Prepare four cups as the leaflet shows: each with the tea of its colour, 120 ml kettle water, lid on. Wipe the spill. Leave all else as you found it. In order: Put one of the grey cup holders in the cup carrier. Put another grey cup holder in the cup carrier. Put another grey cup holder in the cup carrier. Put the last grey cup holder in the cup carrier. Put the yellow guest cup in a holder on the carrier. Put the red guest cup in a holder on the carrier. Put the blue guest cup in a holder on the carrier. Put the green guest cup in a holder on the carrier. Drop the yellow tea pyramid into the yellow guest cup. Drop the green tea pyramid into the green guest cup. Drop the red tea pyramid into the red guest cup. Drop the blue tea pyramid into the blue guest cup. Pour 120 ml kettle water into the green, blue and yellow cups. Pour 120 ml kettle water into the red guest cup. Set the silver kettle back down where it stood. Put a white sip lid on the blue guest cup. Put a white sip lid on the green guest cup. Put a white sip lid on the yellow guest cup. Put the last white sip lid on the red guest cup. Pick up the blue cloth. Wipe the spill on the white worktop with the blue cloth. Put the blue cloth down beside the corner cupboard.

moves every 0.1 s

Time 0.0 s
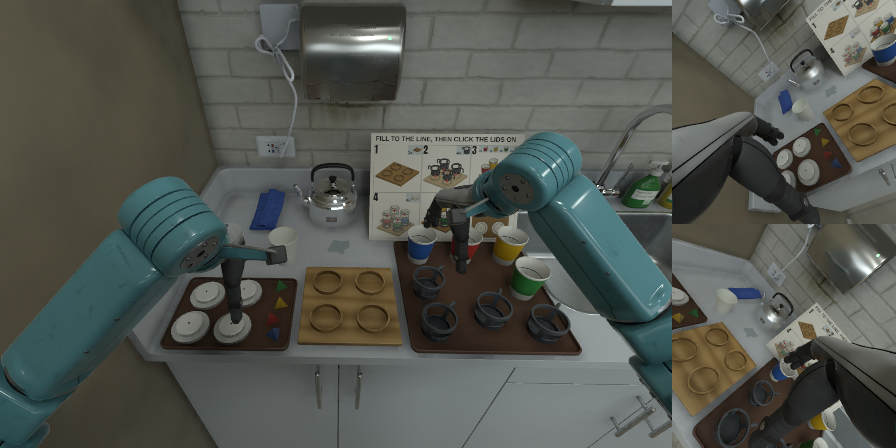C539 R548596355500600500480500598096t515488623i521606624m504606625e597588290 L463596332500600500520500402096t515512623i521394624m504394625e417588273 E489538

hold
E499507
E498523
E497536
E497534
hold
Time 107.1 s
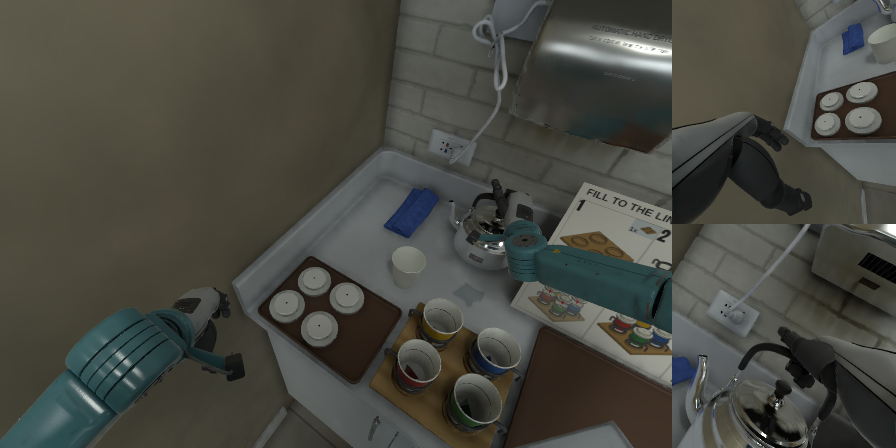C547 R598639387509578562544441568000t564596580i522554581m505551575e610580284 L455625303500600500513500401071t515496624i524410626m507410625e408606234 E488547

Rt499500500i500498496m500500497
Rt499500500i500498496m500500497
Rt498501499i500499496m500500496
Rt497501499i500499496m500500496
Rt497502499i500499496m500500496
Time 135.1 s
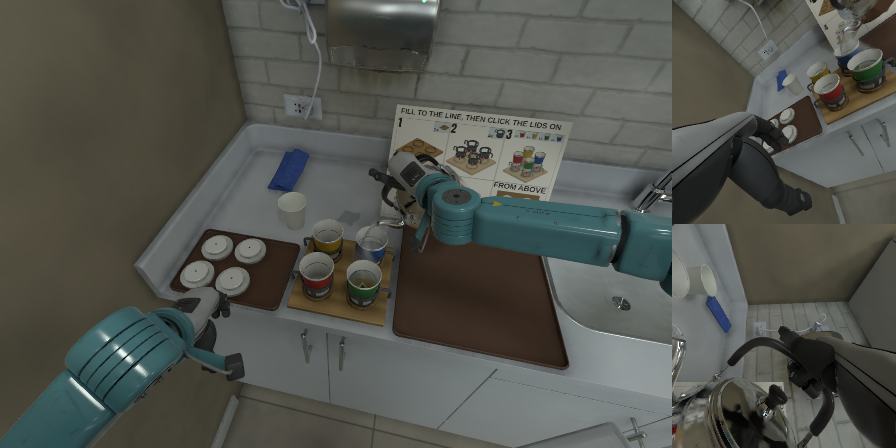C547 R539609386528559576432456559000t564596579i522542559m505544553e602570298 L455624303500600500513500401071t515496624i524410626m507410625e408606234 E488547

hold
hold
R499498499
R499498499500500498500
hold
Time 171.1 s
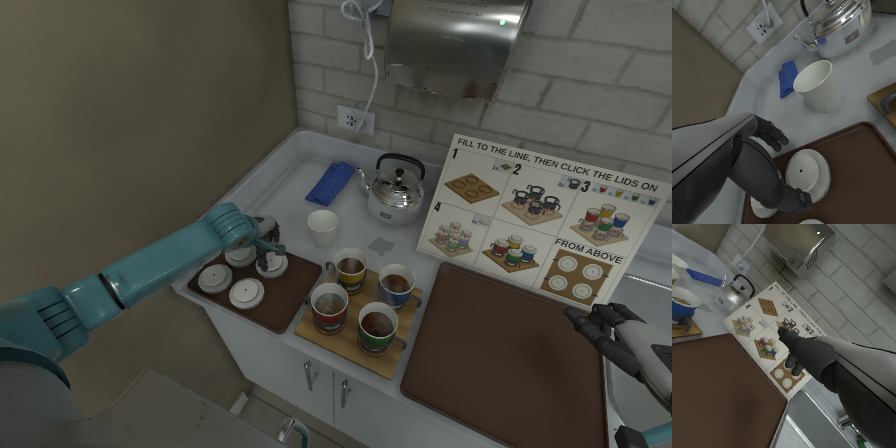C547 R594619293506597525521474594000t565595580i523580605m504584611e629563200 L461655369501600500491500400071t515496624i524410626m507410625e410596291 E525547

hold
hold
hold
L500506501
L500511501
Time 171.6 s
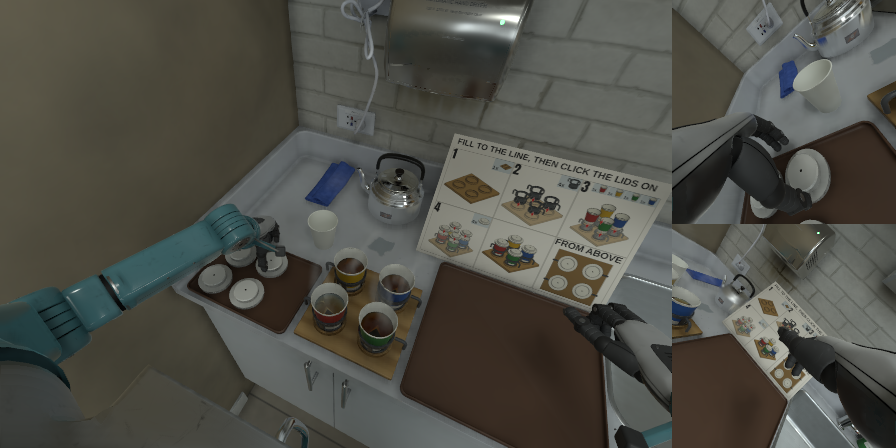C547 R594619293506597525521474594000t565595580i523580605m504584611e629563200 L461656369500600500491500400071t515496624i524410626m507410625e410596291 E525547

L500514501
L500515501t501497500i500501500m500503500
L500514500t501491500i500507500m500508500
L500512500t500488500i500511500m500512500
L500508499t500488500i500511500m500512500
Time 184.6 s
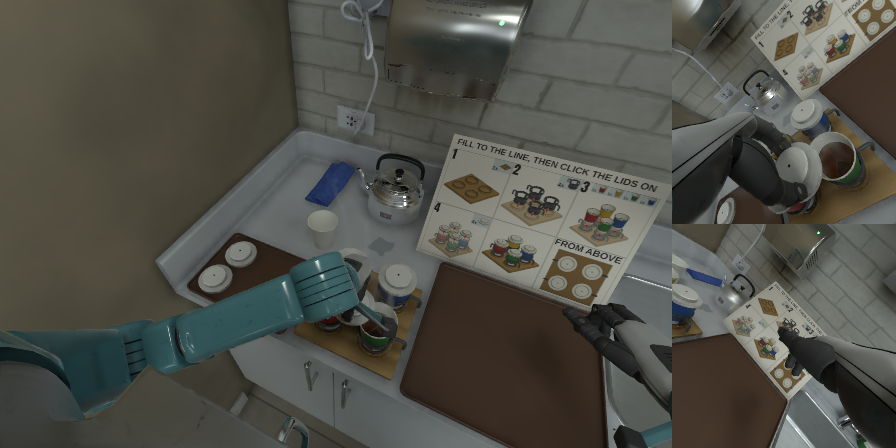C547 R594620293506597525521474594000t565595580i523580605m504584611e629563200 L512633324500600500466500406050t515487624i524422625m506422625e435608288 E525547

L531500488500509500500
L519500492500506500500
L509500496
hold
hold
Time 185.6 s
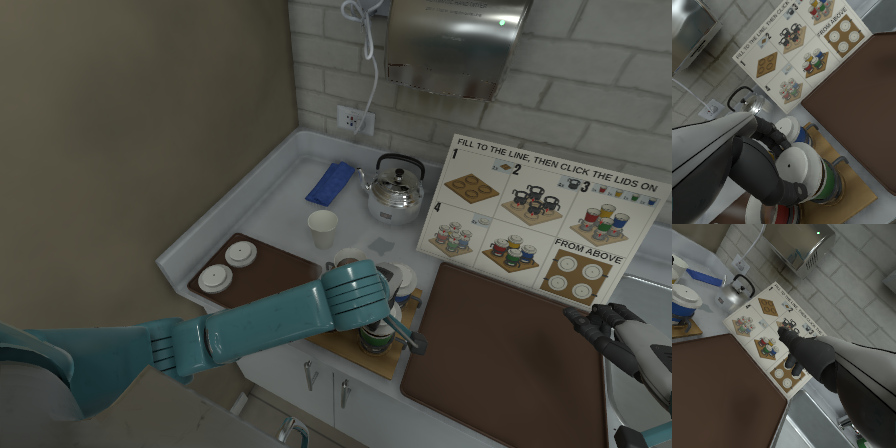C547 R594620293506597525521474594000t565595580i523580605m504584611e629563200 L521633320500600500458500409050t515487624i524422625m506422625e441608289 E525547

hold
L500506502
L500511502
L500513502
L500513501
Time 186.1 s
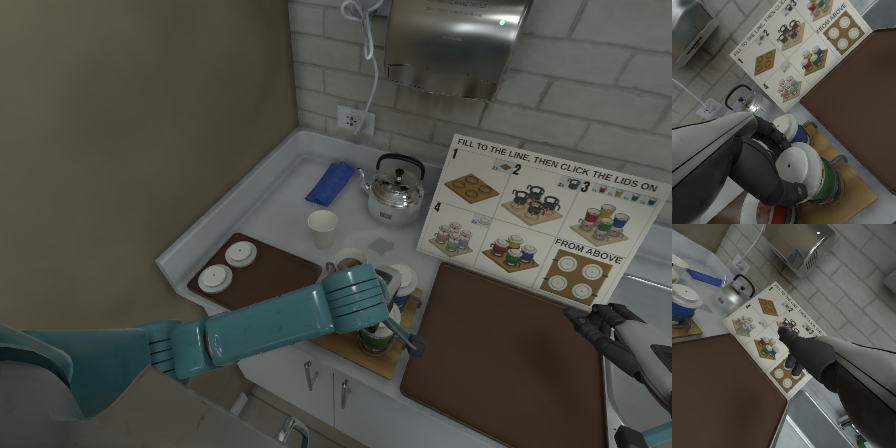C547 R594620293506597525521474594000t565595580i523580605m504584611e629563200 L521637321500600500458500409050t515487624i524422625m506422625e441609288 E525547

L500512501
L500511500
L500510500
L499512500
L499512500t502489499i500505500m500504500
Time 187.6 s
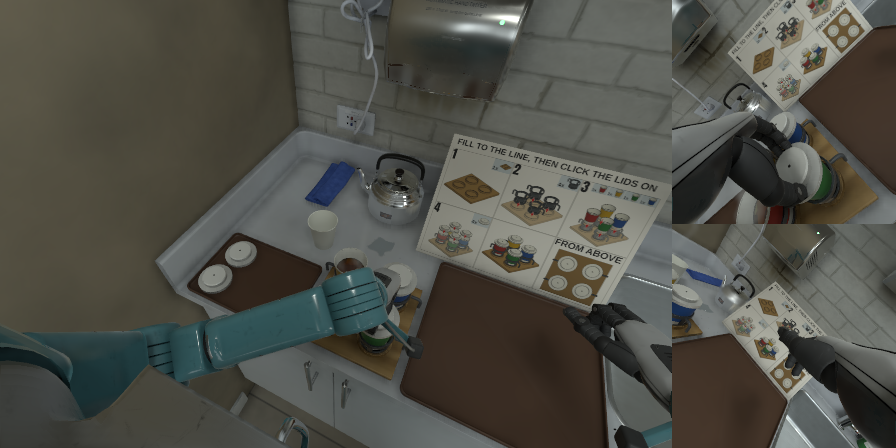C547 R594620293506597525521474594000t565595580i523580605m504584611e629563200 L521638321500600500458500409050t514487624i524423625m506422626e440609287 E525547

hold
L500502500
L500505500
L500506500
L500504500t501492500i499505500m500504499
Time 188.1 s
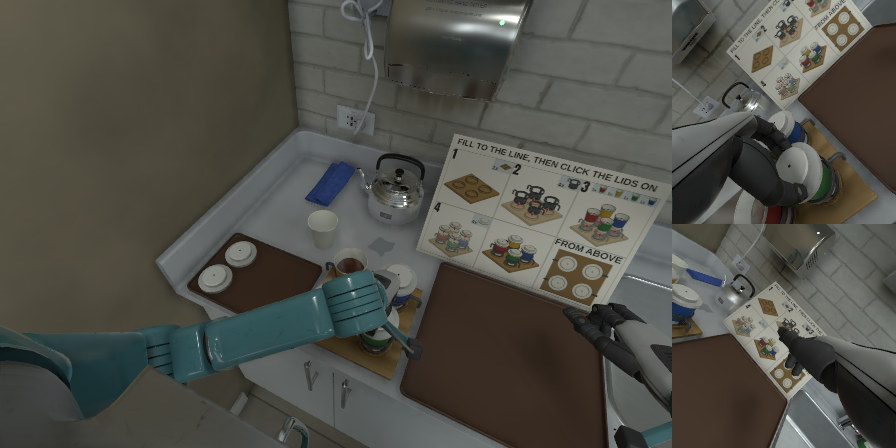C547 R594620293506597525521474594000t565595580i523580605m504584611e629563200 L521640321500600500458500409050t514487624i524423625m506422626e440609287 E525547

Lt500497500i500502500m500502500
Lt500501500i500499500m500499500
Lt500501500i500498500m500498500
Lt500501500i500498500m500498500
Lt500502500i500497500m500497500
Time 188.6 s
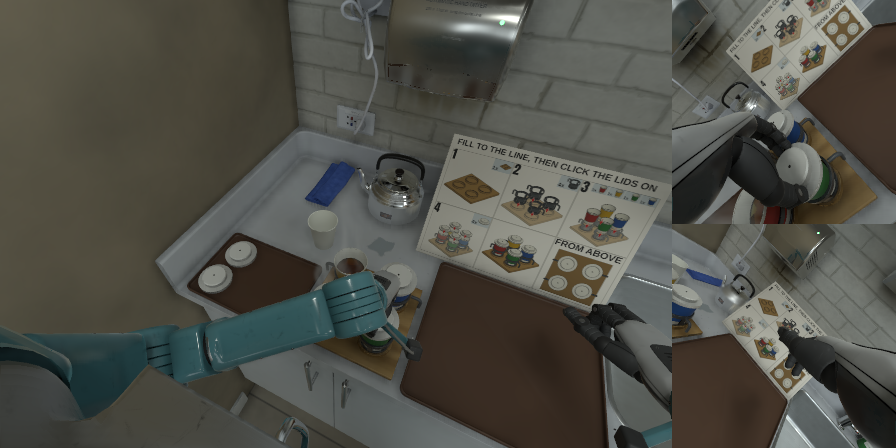C547 R594620293506597525521474594000t565595580i523580605m504584611e629563200 L521640321500600500458500409053t514489624i524421626m506421626e440609286 E525547

Lt500503500i500497500m500497500
hold
Li500498500m500497500
L500498500i500496500m500496500
L500496500
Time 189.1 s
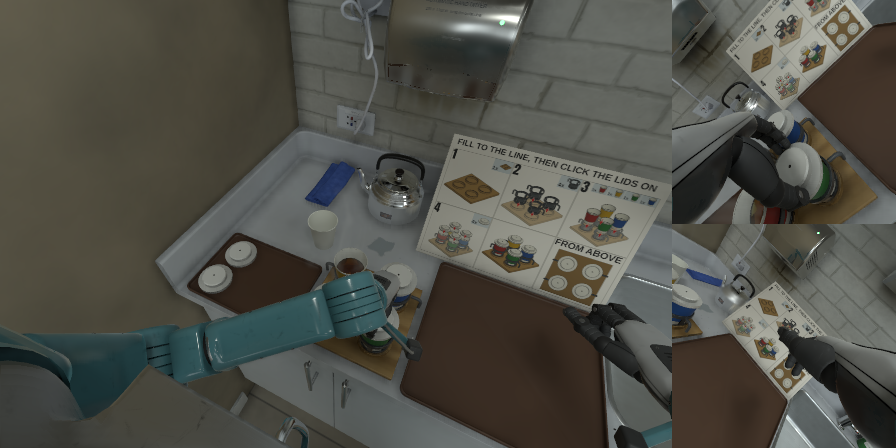C547 R594620293506597525521474594000t565595580i523580605m504584611e629563200 L521640321500600500458500409061t514492624i524417626m506416626e440609286 E525547

Lt501500500
hold
hold
L494492504500498500500e496497506
L486484510500496500500
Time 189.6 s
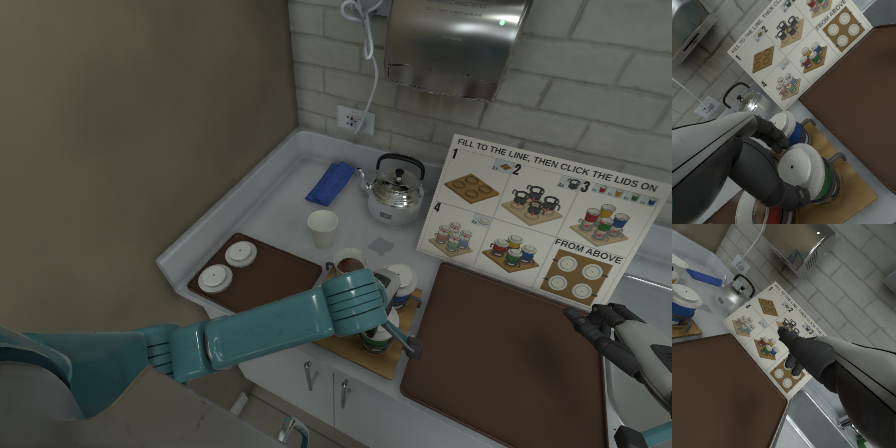C547 R594620293506597525521474594000t565595580i523580605m504584611e629563200 L520638322500600500459500409063t515492624i524415626m506414626e440609288 E525547

L473486519500492500500
L462494527500488500500
L455501531500486500500
L452505533500485500500t500503500i500497500m500497500
L451507533500485500500t500505500i500495500m500495500e470490500
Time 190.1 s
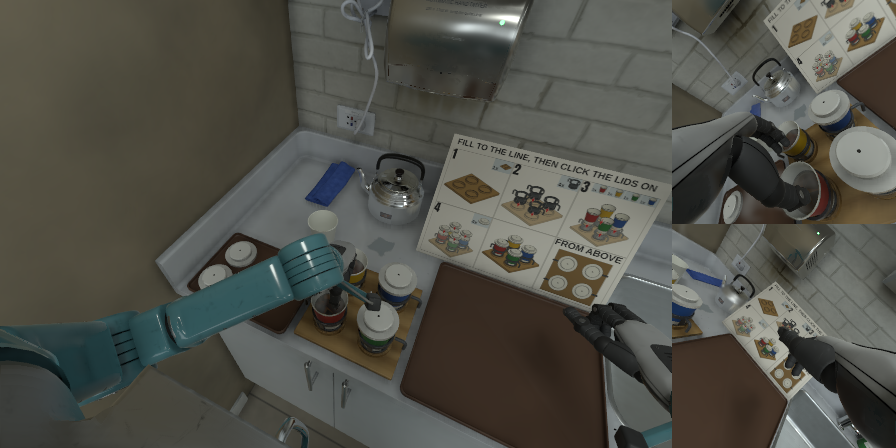C547 R594620293506597525521474594000t565595580i523580605m504584611e629563200 L500635335500600500478500402064t515493624i524414626m506414626e427605289 E525547

L451508534500485501500t500504500e472489501
L451508535500485501500e476490500
L451509534500484500500e479491499
L451508534501484500500e481491500
L451508534501485500500e484491501
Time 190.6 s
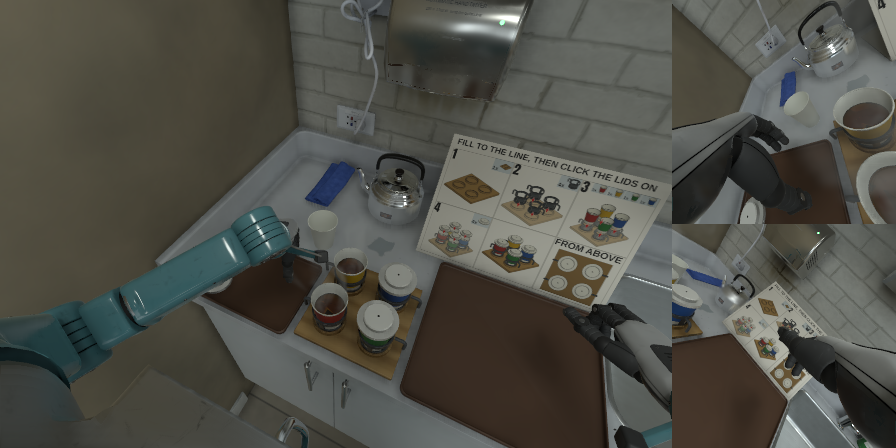C547 R594620293506597525521474594000t565595580i523580605m504584611e629563200 L475639353500600500507500400072t515496625i524410626m506409626e415600289 E525547

L451508534500485500500e487491502
L452509533500485500500e491492503
L454510532501485501500e494493504
L457512530501486501500
L462516527501488500500
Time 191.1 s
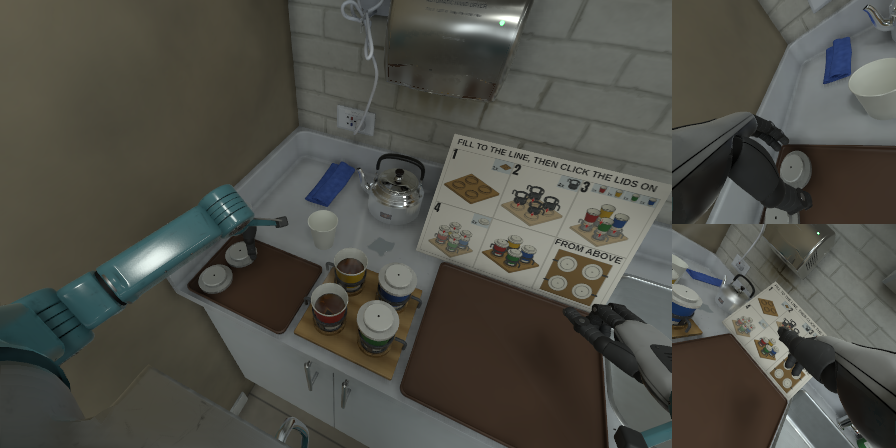C547 R594620293506597525521474594000t565595580i523580605m504584611e629563200 L450645370500600500533500406072t515496625i524410626m506409626e410596291 E525547

L469521522500490500500
L480524514500494500500
L490522507501497500500
L497514502501499501500
hold
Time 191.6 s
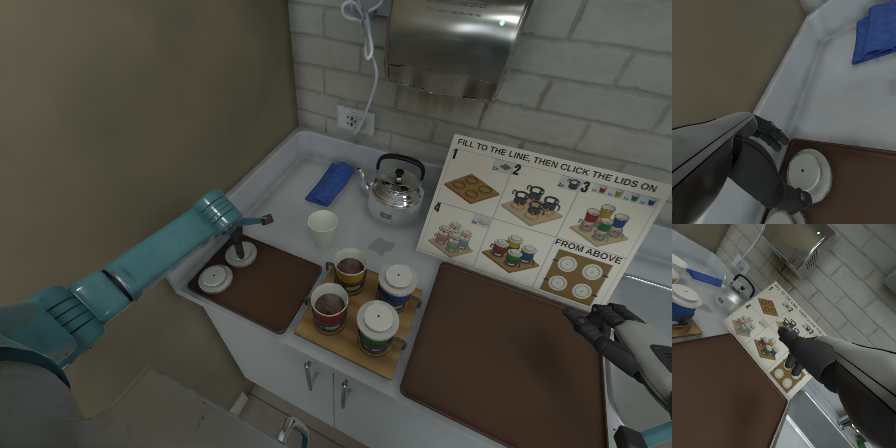C547 R594620293506597525521474594000t565595580i523580605m504584611e629563200 L440655377500600500543500409072t515496625i524410626m506409626e413597292 E525547

hold
hold
hold
L499506500
L499511501
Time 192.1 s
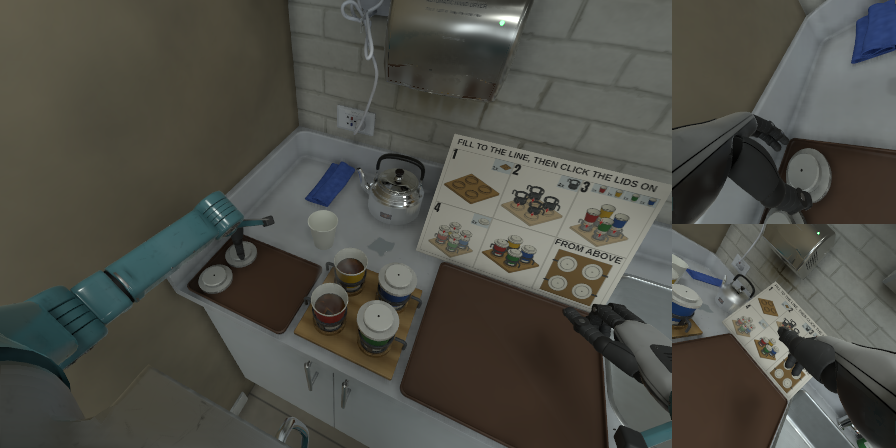C547 R594620293506597525521474594000t565595580i523580605m504584611e629563200 L440656377500600500542500409072t515496625i524410626m506409626e414598292 E525547

L500514501
L500515501t500497500i500501500m500503500
L500515501t500492500i500507500m500508500
L500512500t500488500i500511500m500512500
L500507500t500489500i500511500m500512500
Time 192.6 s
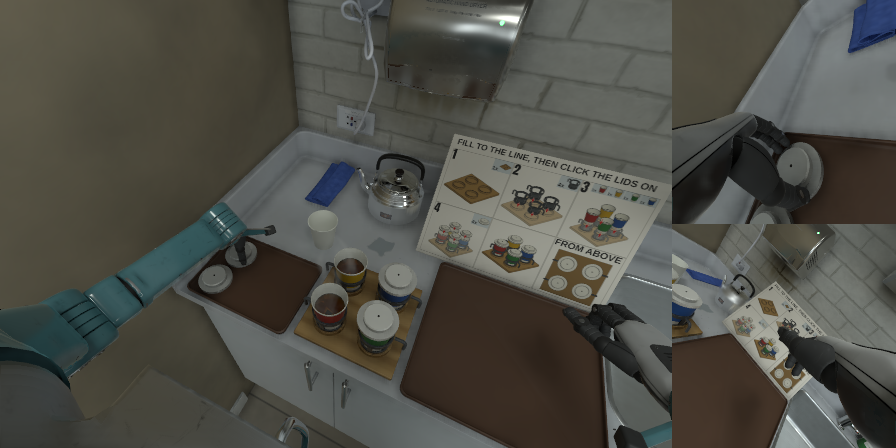C547 R594620293506597525521474594000t565595580i523580605m504584611e629563200 L440663378500600500542500409062t515492625i524414626m506415626e416599292 E525547

Lt500491500i500510500m500505500
Lt500502500i500502500
Lt500498499i499501499m500502499
Lt501494499i499503499m500504499
Lt501489499i499505499m500505499
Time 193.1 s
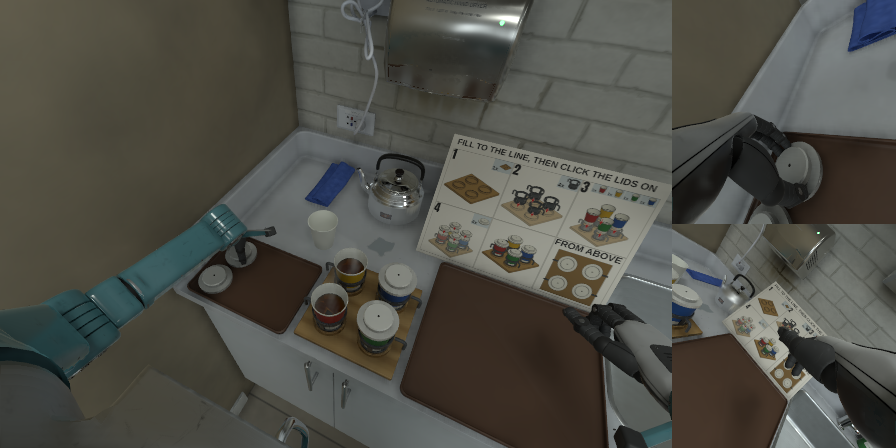C547 R594620293506597525521474594000t565595580i523580605m504584611e629563200 L440664378500600500542500409052t515487624i524421625m506421625e417599292 E525547

hold
Lt501489499i499506500m500506499
Li499507500m500507499
L502495499
L505484498
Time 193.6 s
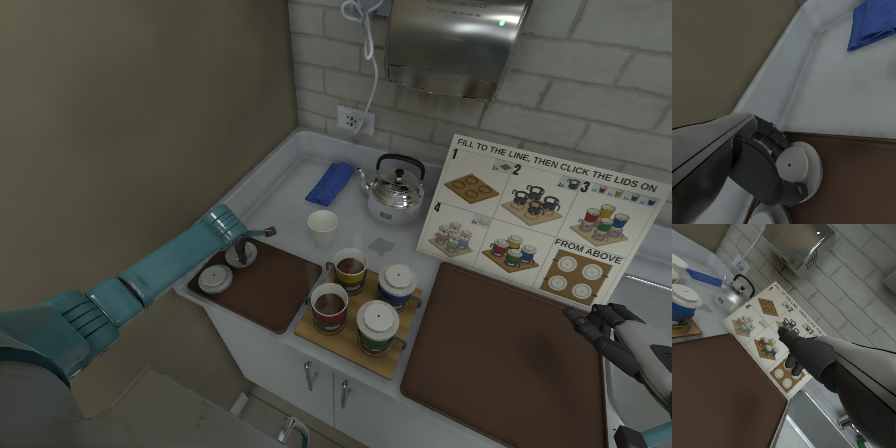C547 R594620293506597525521474594000t565595580i523580605m504584611e629563200 L440663377500600500542500409050t515486624i524421626m506422625e417599291 E525547

L514473496500502500500
L527468491500504500500e496497502
L539469487500506500500
L547473485500507500500
L552477484499508500500
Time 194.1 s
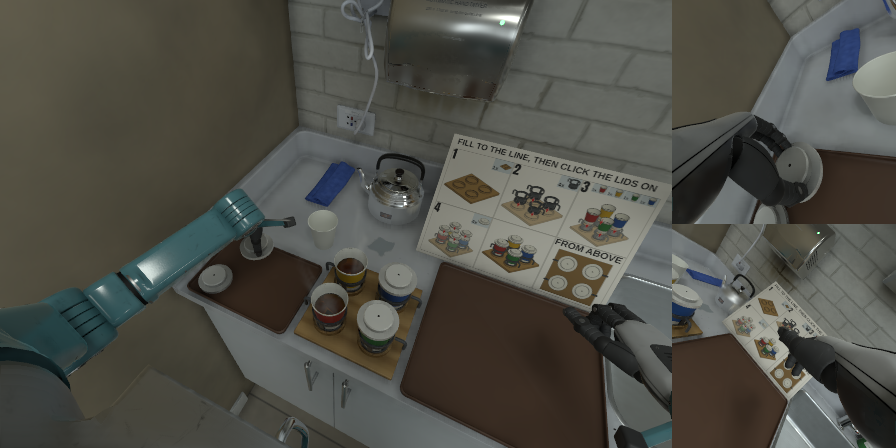C547 R594620293506597525521474594000t565595580i523580605m504584611e629563200 L456649372500600501535501406050t516487624i524422626m506422625e417599292 E525547

L553479484499508500500
L554481483499508500500
L555481482500508500500t499489499i500505499m500505499e527504508
L554481482500508499500e529503509
L553482483500507500500e531502509
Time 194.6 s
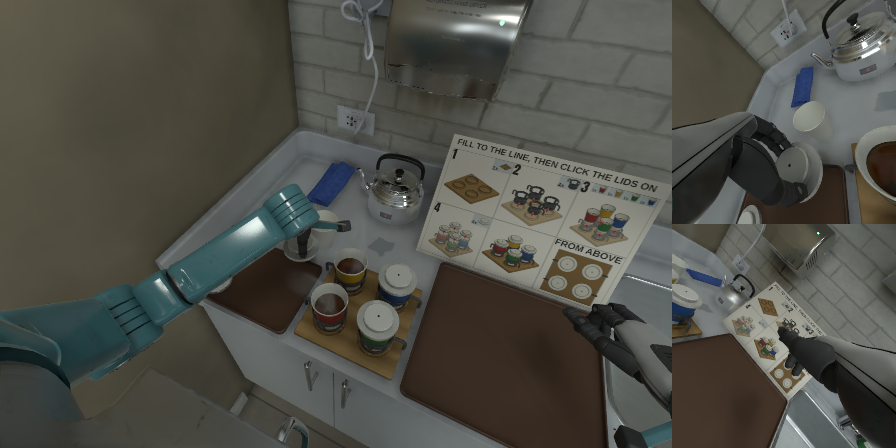C547 R594620293506597525521474594000t565595580i523580605m504584611e629563200 L484638363500600500521500402050t515487624i524422625m506422625e431602296 E525547

L551484484500507500500
L548486485500507500500
L541492487499506499500
L530500490499505500500
L518504494500503500500
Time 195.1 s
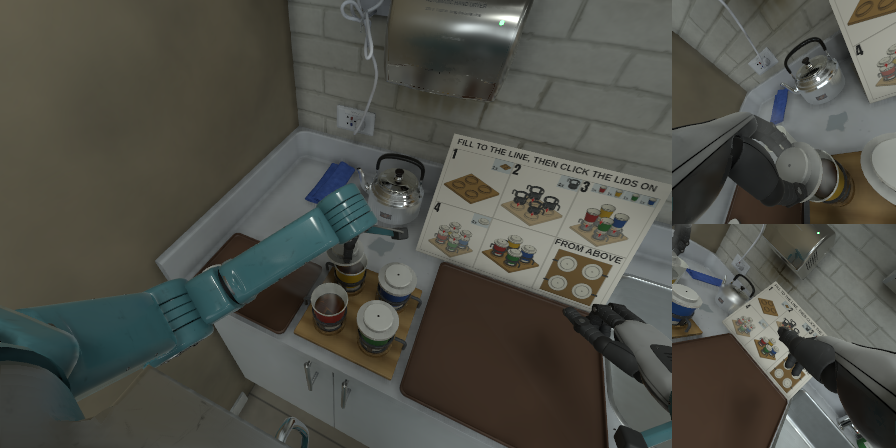C547 R593620293506597525521474594000t565595580i523580605m504584611e629563200 L505632357500600500511500401050t514487624i524422625m506422625e446603298 E525547

hold
L501500500
hold
L500500500
L500501500t501489499
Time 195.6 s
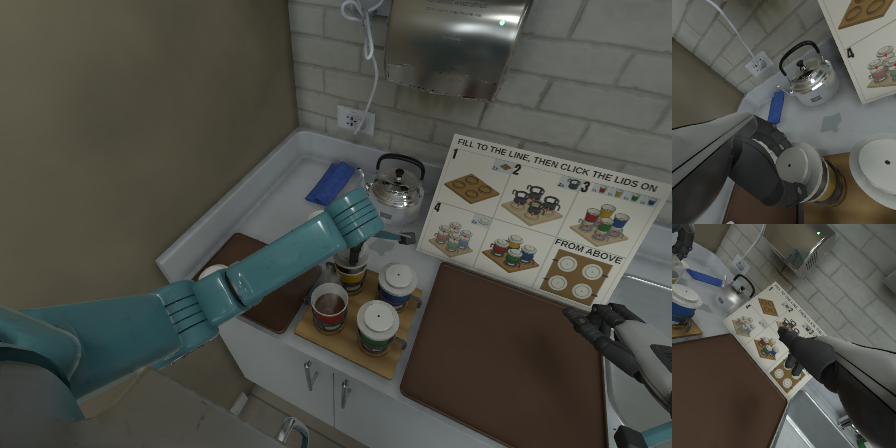C547 R594620293506597525521474594000t565595580i523580605m504584611e629563200 L509633355500600500509500400050t514487624i524422625m506422625e447603298 E525547

L500506500
L500511500
L500513499
L500512499
L500511499
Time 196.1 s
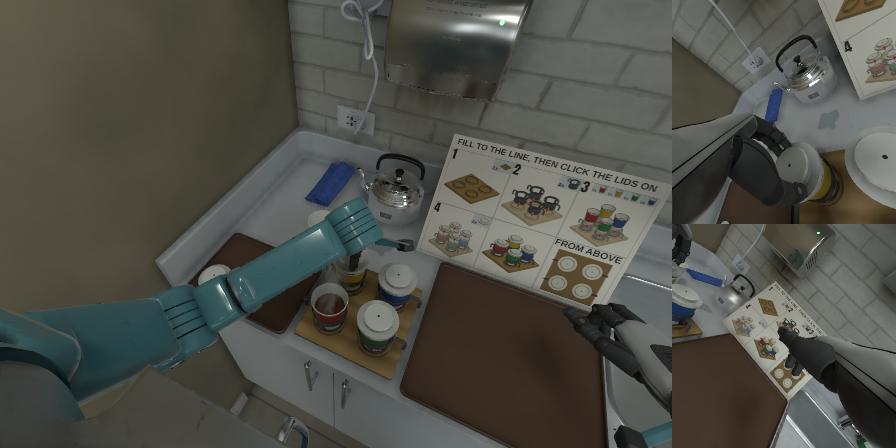C547 R594620293506597525521474594000t565595580i523580605m504584611e629563200 L509638355500600500509500400050t515487624i524422625m506422625e447604297 E525547

L500510500
L500511500
L500511500
L499512499
L499510499
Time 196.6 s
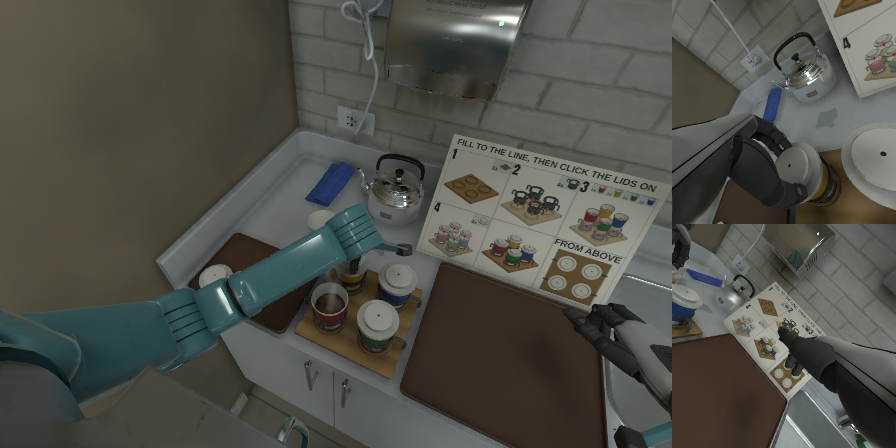C547 R594620293506597525521474594000t565595580i523580605m504584611e629563201 L509641356500600501509501400050t514487624i524422625m506422625e447604297 E525547

L499507499
L499502499
L499499499
L499496499
L500493500
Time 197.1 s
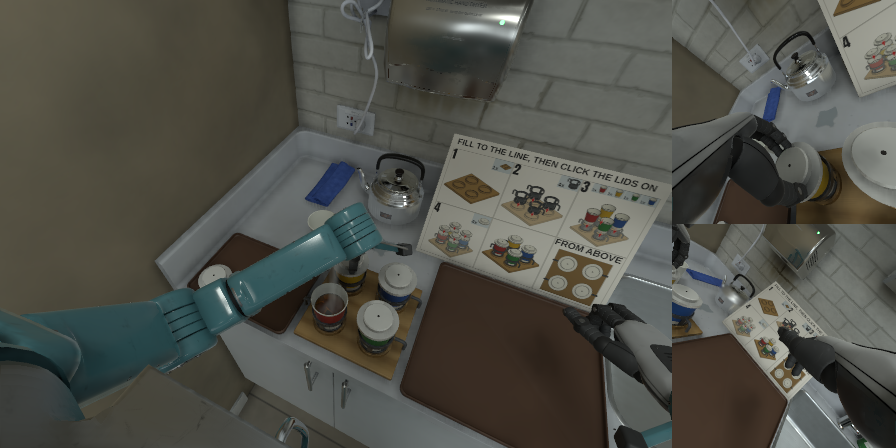C547 R593620293506597525521474594000t565595580i523580605m504584611e629563200 L508640355500600500509500400050t515487624i524422625m506422625e447604296 E525547

L500492500
hold
hold
hold
hold
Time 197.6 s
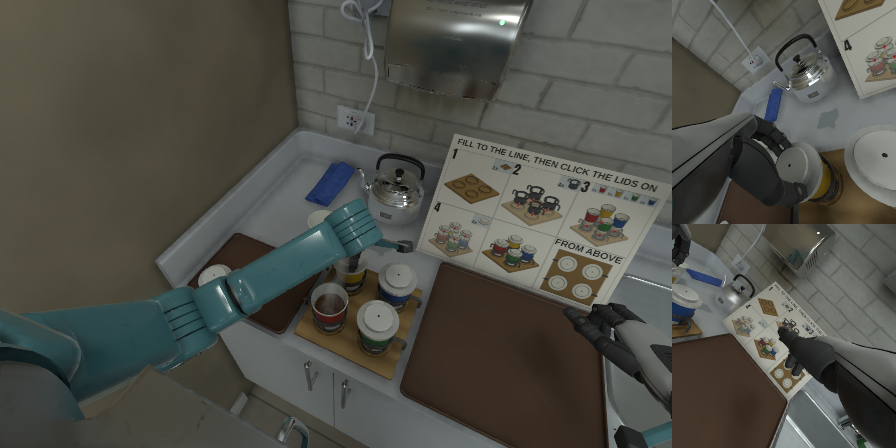C547 R594620293506597525521474594000t565595580i523580605m504584611e629563200 L508638355500600500509500400050t515487624i524422625m506422625e447604296 E525547

hold
L501499500
hold
hold
hold
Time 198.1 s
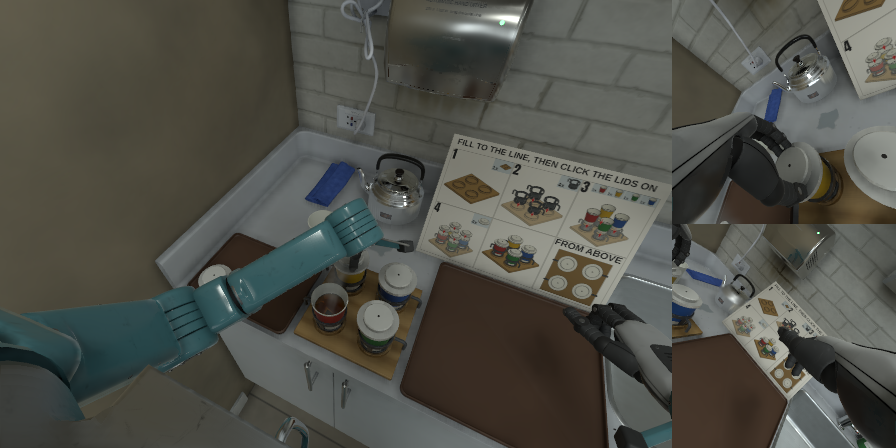C547 R594620293506597525521474594000t565595580i523580605m504584611e629563200 L509638355500600500509500400050t515487624i524422625m506422625e447604296 E525547

L500499500
hold
L500500500
L500503500
L500506500
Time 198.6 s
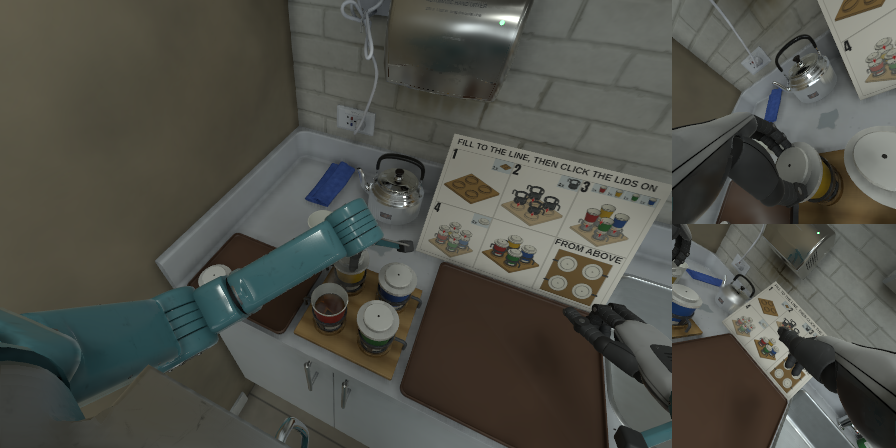C547 R594620293506597525521474594000t565595580i523580605m504584611e629563200 L509638355500600500509500400050t515487624i524422625m506422625e447604296 E525547

L500505500
L500503500t500494500i499504500m500504499
Lt500499500i500501500m500501500
Lt500501500i500499500m500499500
Lt500501500i500498500m500498500
